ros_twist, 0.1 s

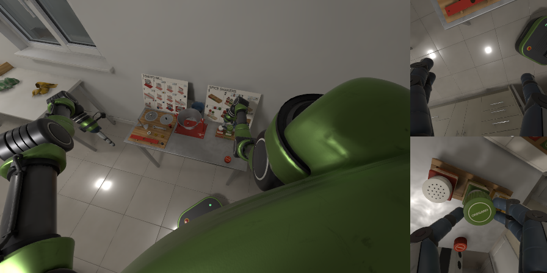R 503 -508 934, -8 -13 -99, -29 -95 15, 41, tips 0 -29 145, 12 29 147, -12 29 147. L 718 244 1141, 4 1 -100, -94 -34 -4, 126, tips 0 75 145, 12 -74 147, -12 -74 147. Base. Camera 94 -36 1802, 43 -26 -86, -52 -86 0

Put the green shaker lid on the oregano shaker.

right_twist: {linear: {x: -0.002, y: -0.005, z: -0.015}, angular: {x: 0.22, y: -0.16, z: 0.00}}
right_gripper: {position: 0.027}
right_thumb: {thumb_x: 0.000, thumb_y: 0.000, thumb_z: 0.000}
right_index: {index_x: 0.000, index_y: 0.000, index_z: 0.000}
right_middle: {middle_x: 0.000, middle_y: 0.000, middle_z: 0.000}
left_twist: {linear: {x: 0.000, y: 0.000, z: 0.000}, angular: {x: 0.00, y: 0.00, z: 0.00}}
left_gripper: {position: 0.126}
left_thumb: {thumb_x: 0.000, thumb_y: 0.000, thumb_z: 0.000}
left_index: {index_x: 0.000, index_y: 0.000, index_z: 0.000}
left_middle: {middle_x: 0.000, middle_y: 0.000, middle_z: 0.000}
cmd_vel: {linear: {x: 0.000, y: 0.000}, angular: {z: 0.00}}
